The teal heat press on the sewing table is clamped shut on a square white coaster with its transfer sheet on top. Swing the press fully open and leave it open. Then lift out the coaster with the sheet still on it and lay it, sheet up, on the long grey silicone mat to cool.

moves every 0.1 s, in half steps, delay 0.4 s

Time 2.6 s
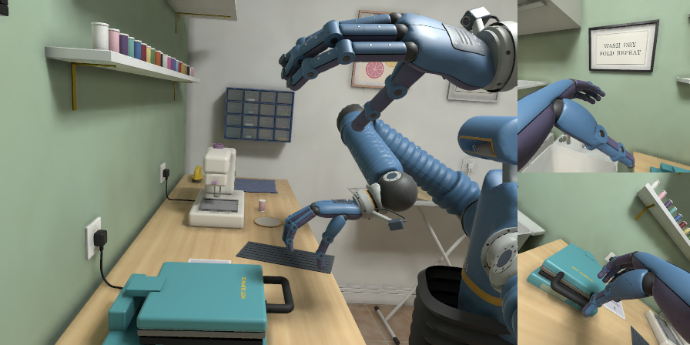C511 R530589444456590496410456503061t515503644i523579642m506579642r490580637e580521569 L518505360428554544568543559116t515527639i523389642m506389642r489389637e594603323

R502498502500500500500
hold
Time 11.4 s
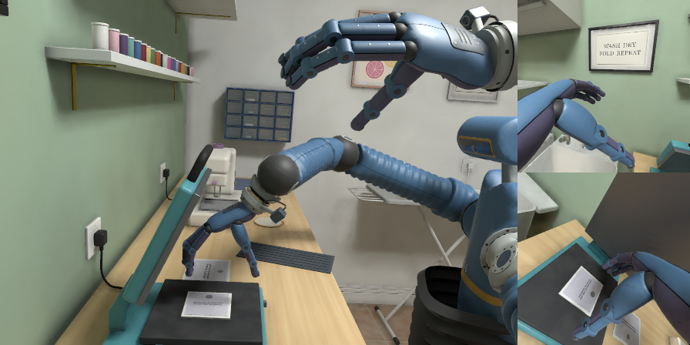C511 R485598440499600501400499496116t515473639i523611642m506611642r489612638e568546553 L518504360428554544568543559116t515527639i523389642m506389642r489389637e595603323

hold
hold
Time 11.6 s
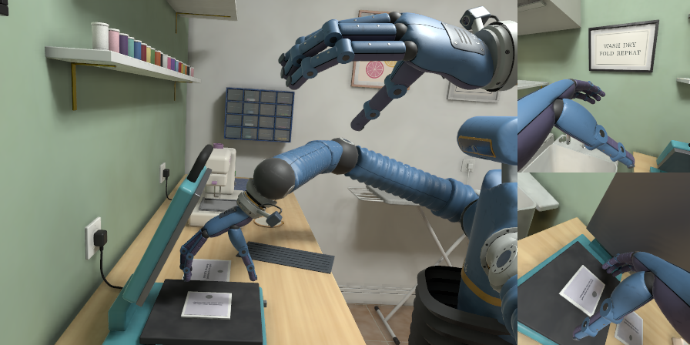C511 R484600440500600500400500496116t515473639i523611642m506611642r489612638e567547552 L518504360428554544568543559116t515527639i523389642m506389642r489389637e595603323

hold
R506492502
R506490504
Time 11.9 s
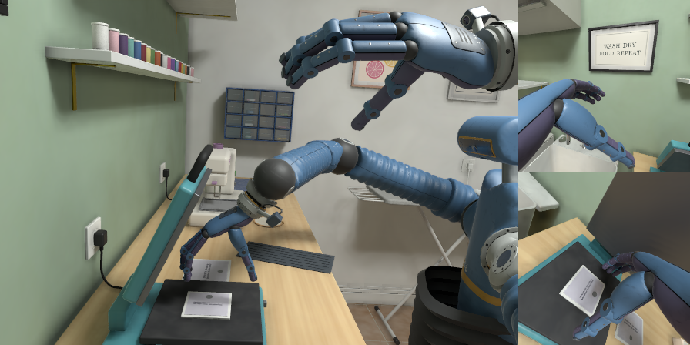C511 R485600440500600500400500496116t515473639i523611642m506611642r489612638e567548552 L518504360428554544568543559116t515527639i523389642m506389642r489389637e595603323

hold
hold
hold
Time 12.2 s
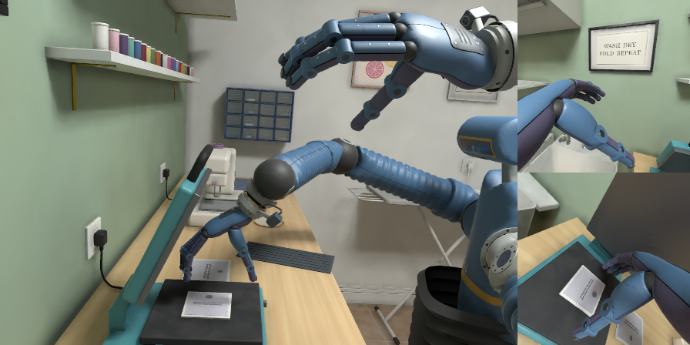C511 R485600440500600500400500496116t515473639i523611642m506611642r489612638e567548552 L518504360428554544568543559116t515527639i523389642m506389642r489389637e595603323

hold
hold
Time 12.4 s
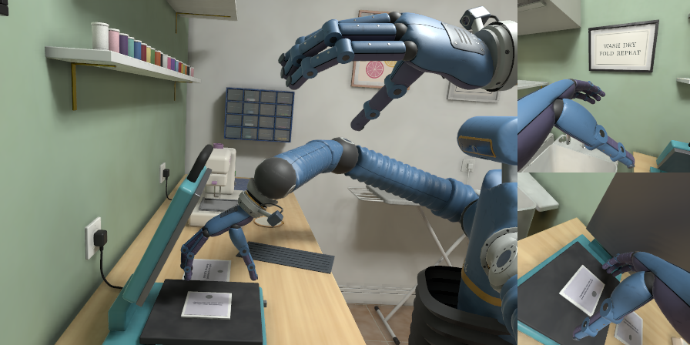C511 R485599440500600500400500496116t515473639i523611642m506611642r489612638e567547553 L518504360428554544568543559116t515527639i523389642m506389642r489389637e595603323

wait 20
Rr500487501
Rr499457493
Rr501426462
Rr501437440
Rr503466448
hold
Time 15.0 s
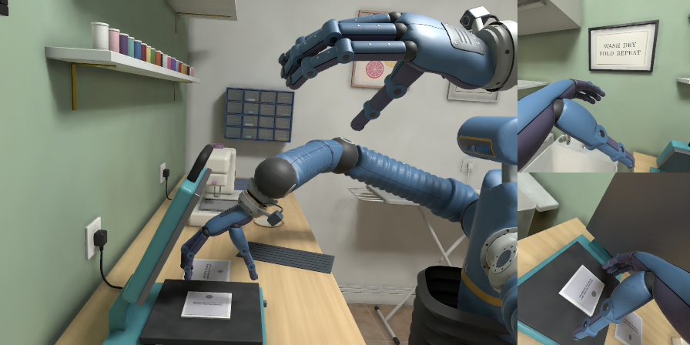C511 R485599440500600500400500496116t515473639i523611642m506611642r489609638e567547553 L518504360428554544568543559116t515527639i523389642m506389642r489389637e595603323

Rr501499492
Rr500500493
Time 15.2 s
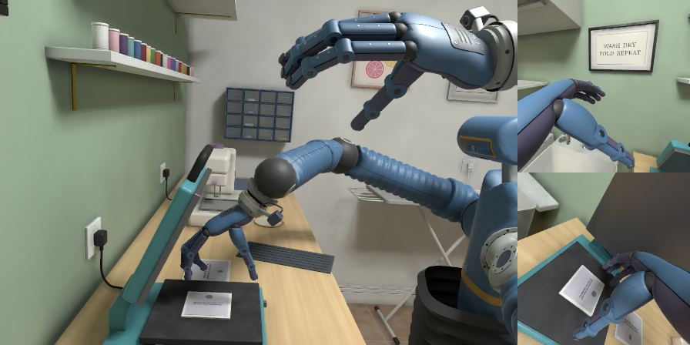C511 R485599440500600500400500496116t515473639i523611642m506611642r488565629e567547553 L518504360428554544568543559116t515527639i523389642m506389642r489389637e595603323

R502498500t500504502i500498500m500499500
R496510500i500495500m500495500r500500496
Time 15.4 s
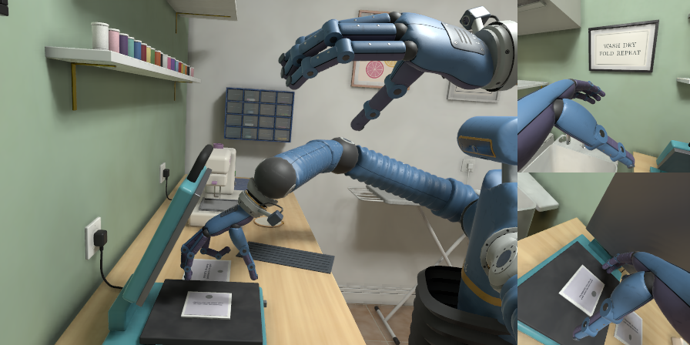C511 R485599440500600500400500496116t515473639i523611642m506611642r490532583e567547553 L518504360428554544568543559116t515527639i523389642m506389642r489389637e595603323

R490524500
R482542502500502500500
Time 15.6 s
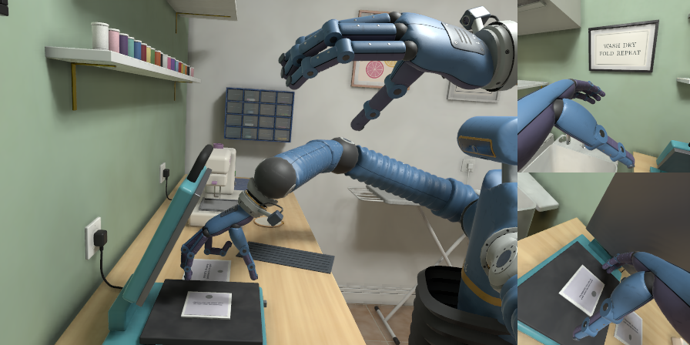C511 R485599440500600500400500496116t515473639i523611642m506611642r491531577e567547553 L518504360428554544568543559116t515527639i523389642m506389642r489389637e595603323

R476550501
R478546500e486558478
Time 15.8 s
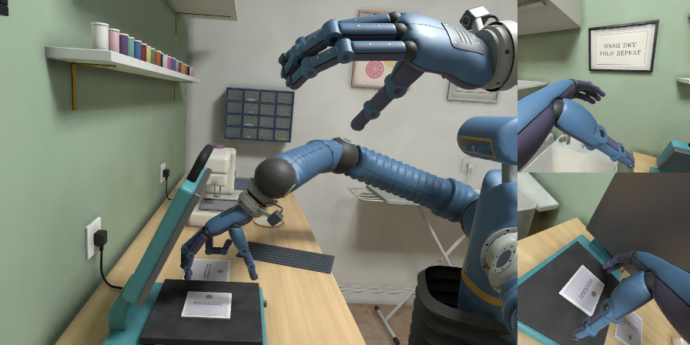C511 R485599440500600500400500496116t515474639i523611642m506611642r491531572e567547553 L518504360428554544568543559116t515527639i523389642m506389642r489389637e595603323

R486536502e484568486
R492526502e488554486
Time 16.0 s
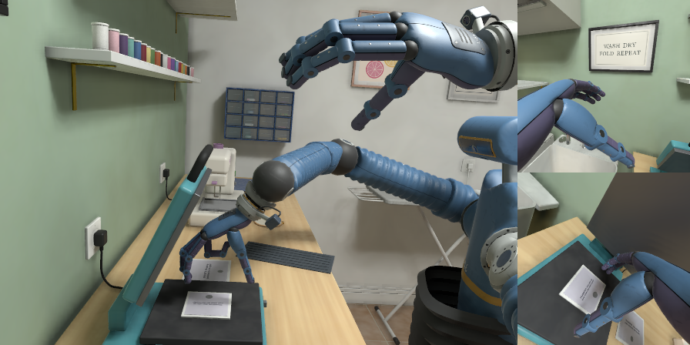C511 R484602440500600500400500496115t515477640i523607642m506607642r491531571e566549552 L519504360428554544568543559116t515527639i523389642m506389642r489389637e595603323

R498522502e494534486
R500506500
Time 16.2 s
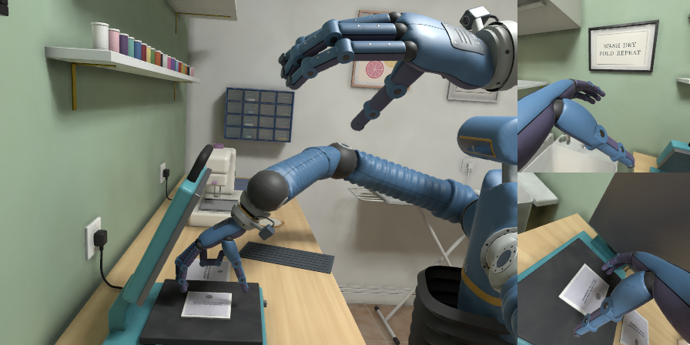C511 R481608440500600501400500497114t515477640i523606642m506606642r491531571e566552551 L518504360428554544568543559116t515527639i523389642m506389642r489389637e595603323

hold
hold
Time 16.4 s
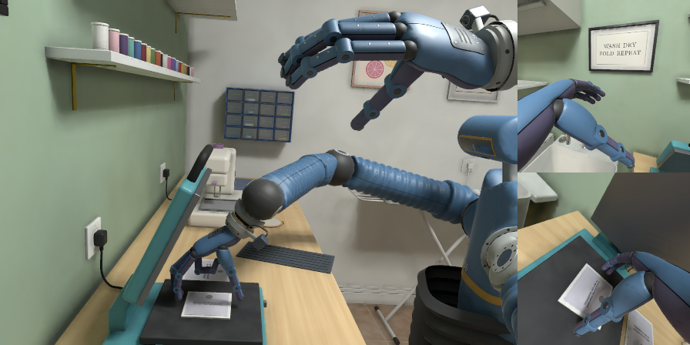C511 R479612440500600500400500497114t515477640i523606642m506606642r491531571e564558550 L518504360428554544568543559116t515527639i523389642m506389642r489389637e595603323

R502498502
hold
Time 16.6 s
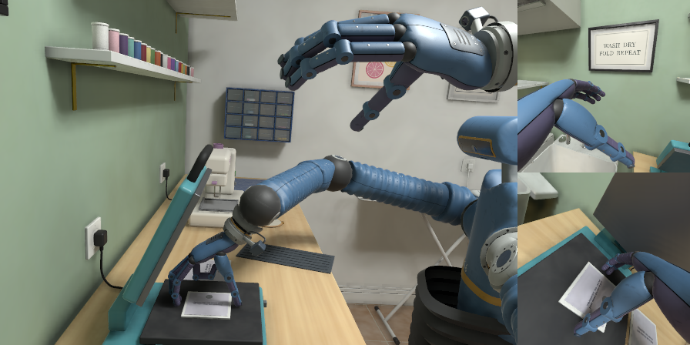C511 R478614440500600500400500497114t515477640i523606642m506606642r491531571e563561550 L518504360428554544568543559116t515527639i523389642m506389642r489389637e595603323

Rt500505501i501497500m500496500
Rt500506501i501494500m500494500
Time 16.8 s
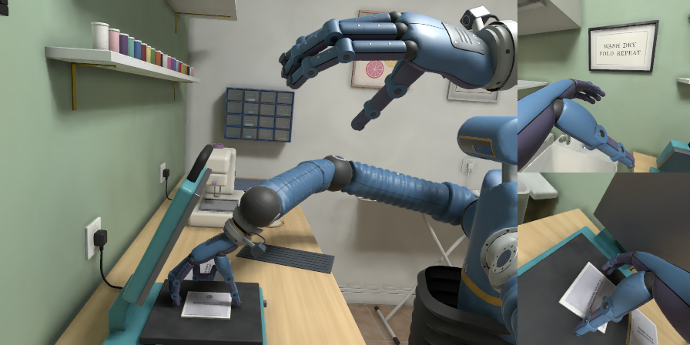C511 R478615440499600500400499497114t515477640i523606642m506606642r491531571e563561550 L519504360428554544568543559116t515527639i523389642m506389642r489389637e595603323

Rt500506500i500491500
Rt500505500i500495500m500494501
Rt500504500i500495500m500494501
Rt500515502i499492500m500491500r500500498
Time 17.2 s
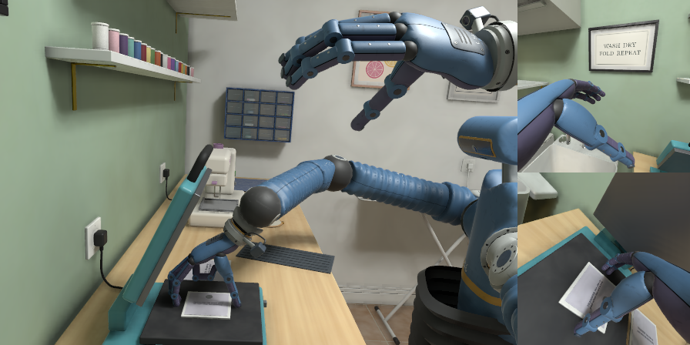C511 R478615440499600500400499497113t515478641i523606642m506606642r491531571e563561550 L518504360428554544568543559116t515527639i523389642m506389642r489389637e595603323

Rt501531503i499484500m500483499r500500496
Rt500523502i499488500m500489499
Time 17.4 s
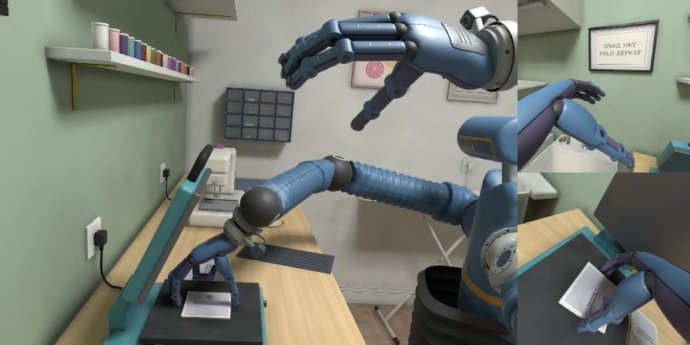C511 R478615440499600500400499497104t515483641i524601642m506602642r491531571e563561550 L518504360428554544568543559116t515527639i523389642m506389642r489389637e595603323

R508500506498502500500t501515502i500491501m500492500r500500496
R514504516500506500500t501506501i500499501m500498501r500501496
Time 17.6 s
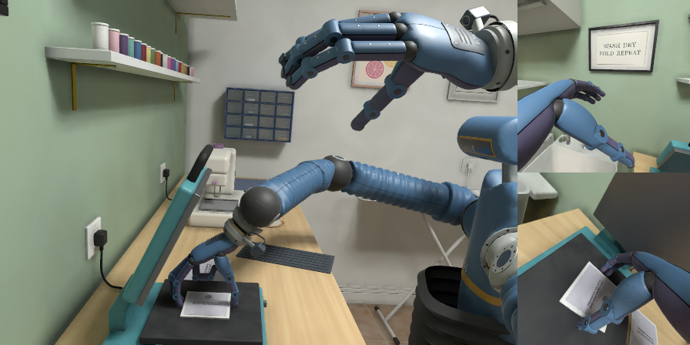C511 R478615440499600500400499497099t515485641i524599642m506600642r491531571e563561550 L518504360428554544568543559116t515527639i523389642m506389642r489389637e595603323

R523504524500512500500t500502500i500499500m500498500
R527504529500520500500t499502499i500499500m500498500r500501497
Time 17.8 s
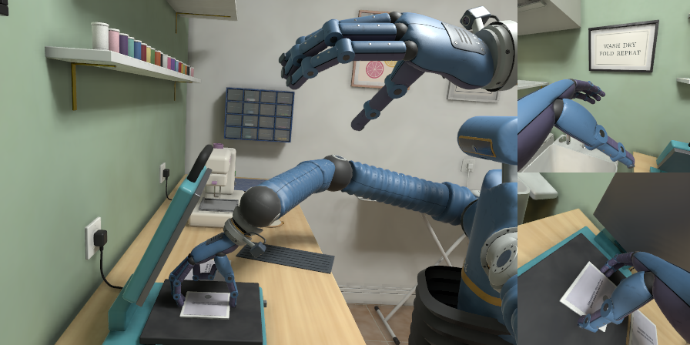C511 R478615440499600500400499497093t515489642i524597642m506597642r491531569e563561550 L519504360428554544568543559116t515527639i523389642m506389642r489389637e595603323

R529504529500528500500t500504499m500497500r500501497
R529504529500534498500t500504502i499496500m499494500
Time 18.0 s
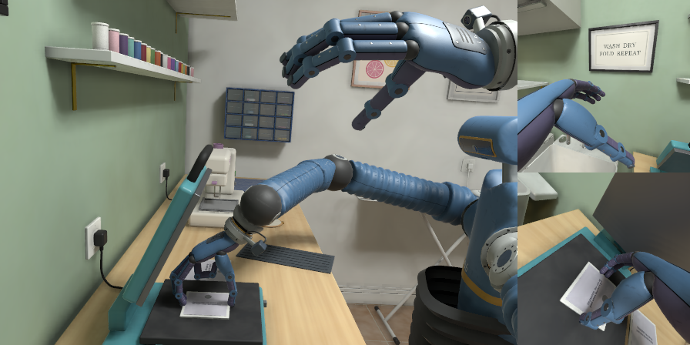C511 R478614440499600500400499498087t515493642i524593642m506596642r491531566e563561551 L519504360428554544568543559116t515527639i523389642m506389642r489389637e595603323

R531504529500536498500t500503503i499496500m499495500r500502498
R531504529502536498500t500502503i499497500m499496500
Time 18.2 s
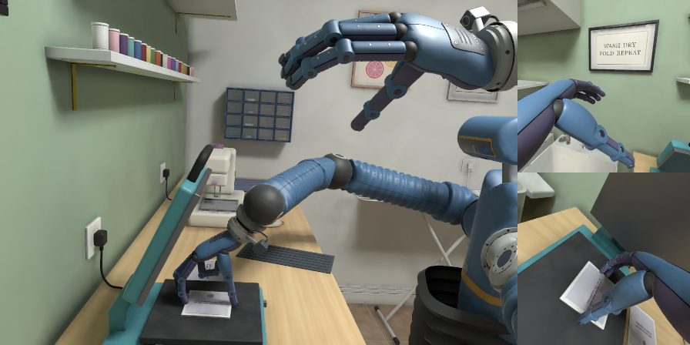C511 R480614442499600500400499501090t515491644i524594642m507596642r491532564e563560553 L518505360428554544568543559116t515527639i523389642m506389642r489389637e595603323

R531502531502536498500t500501502i500499500m500497500r500500501
R531502531500536496500m500498500r500499503
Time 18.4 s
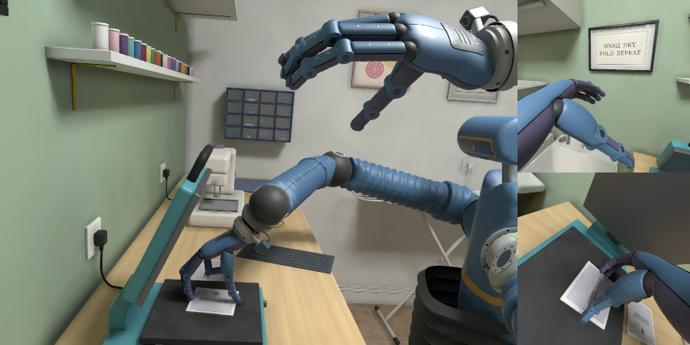C511 R483614444498600500401498510089t515492642i524595642m507597642r491533562e564558555 L518504360428554544568543559116t515527639i523389642m506389642r489389637e595603323

R529502531500538498500t500501500r500499504
R529504531500538498500r500499504
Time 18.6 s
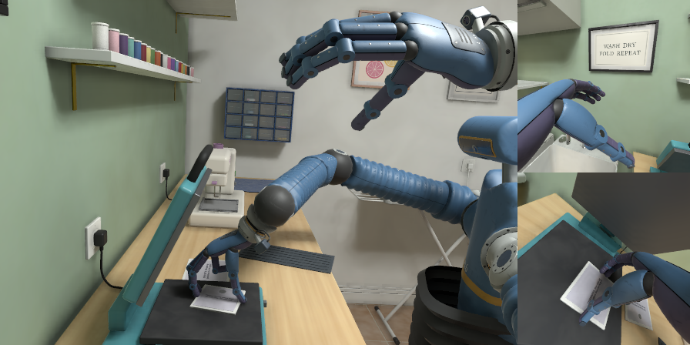C511 R485614447498600499403498523089t515491643i524594642m507596642r491533561e564557556 L519504360428554544568543559116t515527639i523389642m506389642r489389637e595603323

R531504529500534498500r500499503
R527502527500532496500t500501500m499498501r500499503
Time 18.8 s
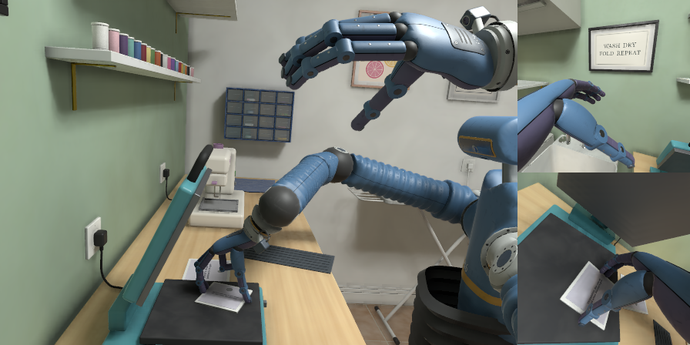C511 R488614450498600500406498534090t515490644i524594642m507596642r491534560e565555556 L518504360428554544568543559116t515527639i523389642m506389642r489389637e595603323

R522502522500526496500i499500500
R518502516500520496500
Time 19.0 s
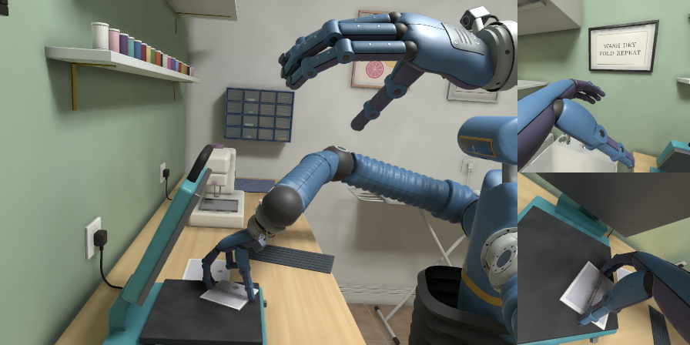C511 R491614453499600500411499546091t515489644i524594642m507596641r491533563e565554557 L518504360428554544568543559116t515527639i523389642m506389642r489389637e595603323

R514502510500512498500r500500501
R508502506500506498500
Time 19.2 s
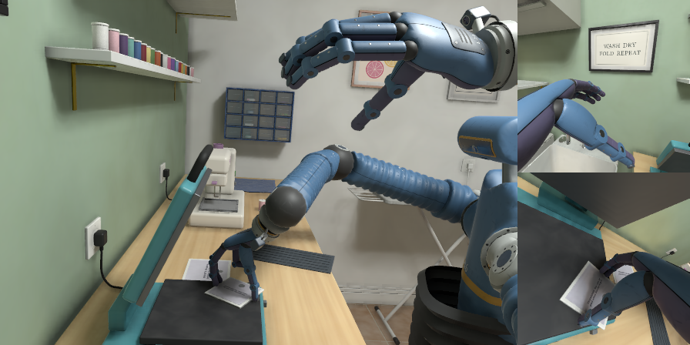C511 R493614456498600500418499557091t515489644i525594642m507596641r491533565e565553557 L519504360428554544568543559116t515527639i523389642m506389642r489389637e595603323

Rr500500501
hold
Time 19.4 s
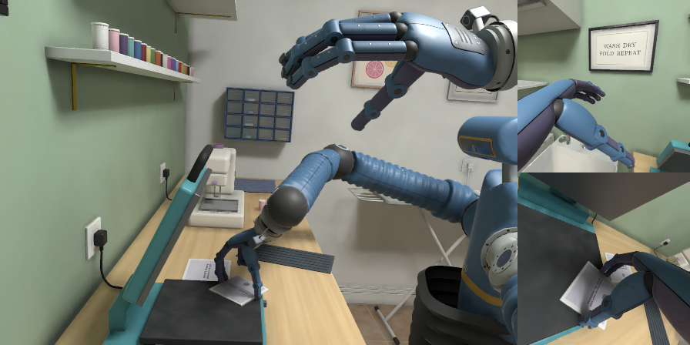C511 R495614458499600500423499564091t515489643i525594642m507596641r491532567e565553557 L519504360428554544568543559116t515527639i523389642m506389642r489389637e595603323

R504502502498502496500
hold
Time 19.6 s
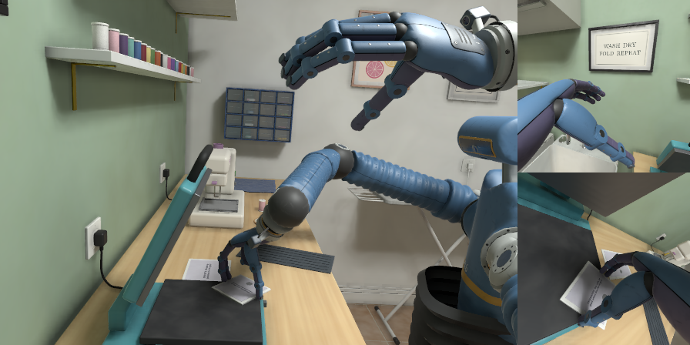C511 R496614459498600500426499567091t515489643i524594642m507596641r491532567e565553557 L518504360428554544568543559116t515527639i523389642m506389642r489389637e595603323

Rt500501501
R504498502t500500501m500499500
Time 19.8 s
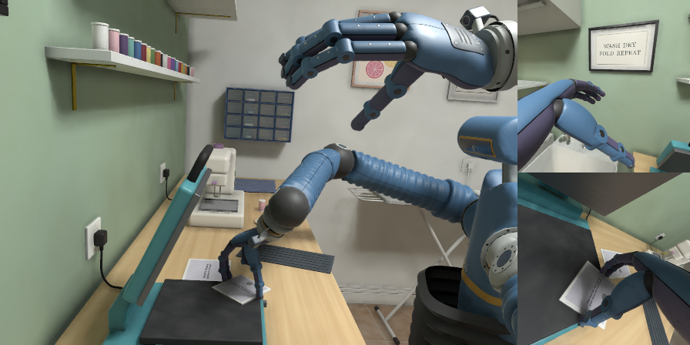C511 R496614459498600501427498568091t515489643i524594642m507596642r491532568e565553557 L518504360428554544568543559116t515527639i523389642m506389642r489389637e595603323

R504494502t500500499m500501500
R504492502t500499498i500501500
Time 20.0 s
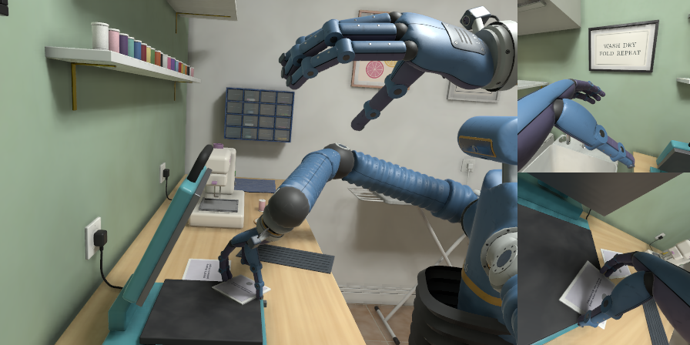C511 R496614459499600501427499568091t515489643i524594642m507596642r491532568e565553557 L518504360428554544568543559116t515527639i523389642m506389642r489389637e595603323

R504488502i500502500m500502500
R504486502t500496498i500505500m500503500r500500501
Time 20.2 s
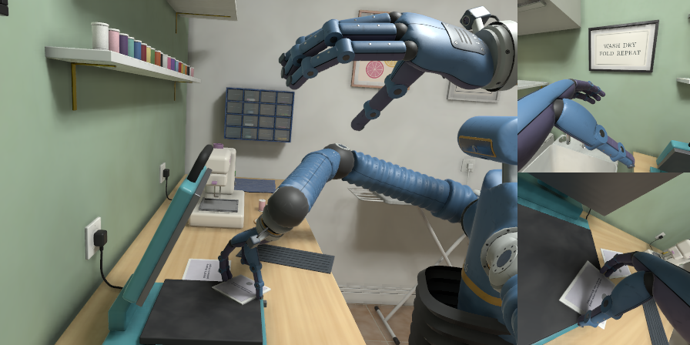C511 R496614459499600501427499568091t515489644i524594642m507596642r491532568e565553557 L518504360428554544568543559116t515527639i523389642m506389642r489389637e595603323

R504486502t500493499i500507500m500506500
Rt501492499i500509500m499508500r500499502
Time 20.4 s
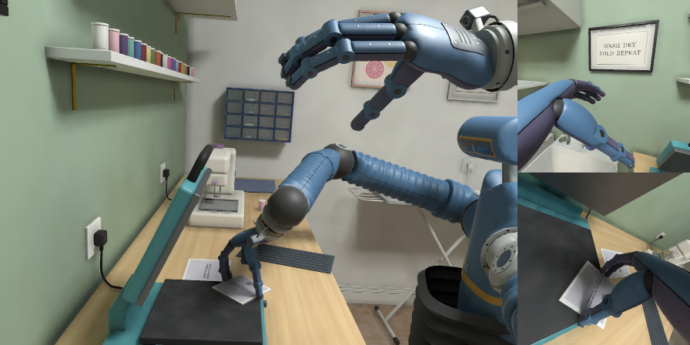C511 R496614459500600501427499568091t515489644i524594642m507596642r491532568e565553557 L518504360428554544568543559116t515527639i523389642m506389642r489389637e595603323

Rt501493499i500508500m499507500
Rt500495499
